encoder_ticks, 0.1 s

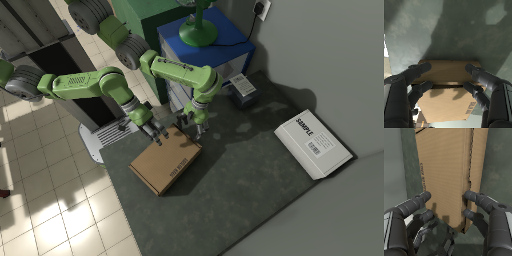R joints -51 7 33 65 2 -87 -118, 530 198 119, 62 15 -77, -74 -18 -64, 56, tips 18 -36 147, 18 36 146, -18 36 147, -18 -36 146. L joints 24 21 23 60 69 -135 -135, 564 327 84, 7 -30 -95, 97 23 0, 56, tips 18 36 147, 18 -36 147, -18 -36 147, -18 37 147. Torso joints 749. Base. Camera 821 137 799, -33 26 -91, 57 82 2
1473,2132,2427,2784,2066,1063,709,56,18,-36,147,18,36,146,-18,36,147,-18,-36,146,2317,2289,2310,2731,2832,507,517,56,18,36,147,18,-36,147,-18,-36,147,-18,37,147,749,0,0,2048

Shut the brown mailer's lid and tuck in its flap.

1476,2140,2415,2772,2059,1081,705,56,18,-36,147,18,35,146,-18,36,146,-18,-36,147,2312,2289,2296,2733,2809,526,503,56,18,36,147,18,-36,147,-18,-33,147,-18,40,148,749,0,0,2048
